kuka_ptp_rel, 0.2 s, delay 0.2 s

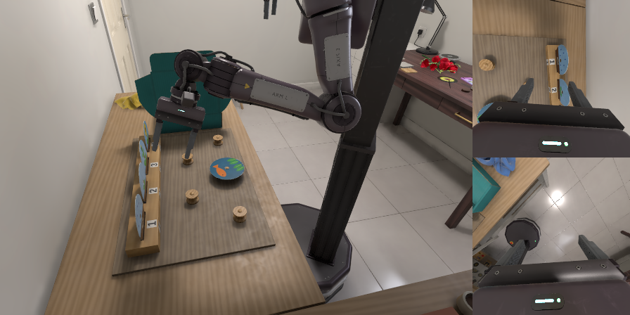R joints -5 118 -4 106 -72 24 110, 389 -475 399, 0 0 -100, 0 -100 0, 110. L joints -22 9 30 126 -14 -93 -71, 335 472 238, 14 42 -90, 85 41 32, 70. Torso joints 909. Base. Camera -32 921 637, 31 -73 -60, -92 -39 0

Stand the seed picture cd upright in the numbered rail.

END
